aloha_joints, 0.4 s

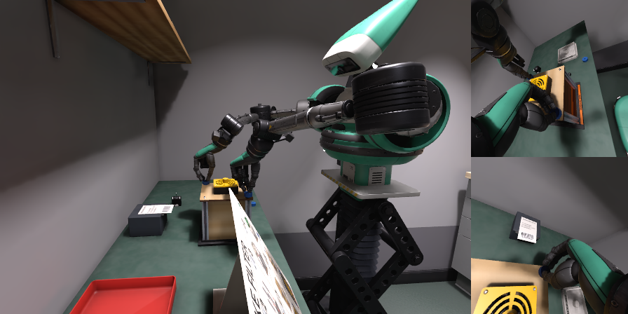R joints 85 34 -90 102 47 -89 92, 523 -98 186, -1 -1 -100, 92 -40 0, 8, tips 15 35 124, 24 58 125, 7 58 125, -10 40 66, -21 39 60. L joints 101 52 -109 126 77 -42 19, 378 38 188, 0 0 -100, -50 87 0, 3, tips 15 -38 124, 23 -57 125, 6 -56 124, -10 -42 58, -22 -41 53. Torso joints 365. Base. Camera 473 798 450, -7 -98 -21, -100 7 0
[1.767, 0.905, -1.896, 2.198, 1.337, -0.734, 0.339, 0.04, 0.015, -0.038, 0.124, 0.023, -0.057, 0.125, 0.006, -0.056, 0.124, -0.010, -0.042, 0.058, -0.022, -0.041, 0.053, 1.482, 0.602, -1.574, 1.789, 0.822, -1.562, 1.614, 0.09, 0.015, 0.035, 0.124, 0.024, 0.058, 0.125, 0.007, 0.058, 0.125, -0.010, 0.040, 0.066, -0.021, 0.039, 0.060, 0.365, 0.000, 0.000, 0.000]

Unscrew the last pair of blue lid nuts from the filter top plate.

[1.689, 0.843, -1.795, 1.977, 1.936, -0.856, -0.640, 0.08, 0.015, -0.036, 0.124, 0.024, -0.058, 0.126, 0.006, -0.058, 0.125, -0.010, -0.041, 0.063, -0.022, -0.039, 0.057, 1.473, 0.759, -1.580, 1.840, 0.912, -1.171, 1.061, 0.08, 0.015, 0.035, 0.125, 0.024, 0.058, 0.125, 0.007, 0.059, 0.125, -0.010, 0.040, 0.066, -0.021, 0.039, 0.059, 0.366, 0.000, 0.000, 0.000]
